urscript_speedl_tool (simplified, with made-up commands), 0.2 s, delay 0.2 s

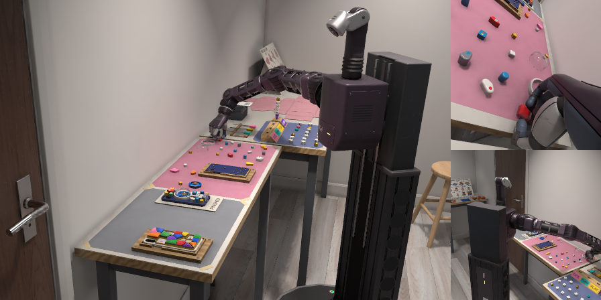R -7 678 1990, 0 100 0, -59 0 -81, 12, tips 14 22 91, 14 57 91, 5 36 62, -8 34 56, -18 33 50. Base. Camera 1500, 1 34 94, 100 -3 0

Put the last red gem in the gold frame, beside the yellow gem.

speedl(in_tool([0.000, 0.000, 0.000, 0.00, 0.00, 0.00]), a=5)
rq_move(232)
set_thumb([0.005, 0.025, 0.000])
set_index([0.006, -0.027, 0.000])
set_middle([0.000, 0.000, 0.000])
set_ring([0.000, 0.000, 0.000])
set_little([0.000, 0.000, 0.000])
set_base([0.000, 0.000, 0.00])
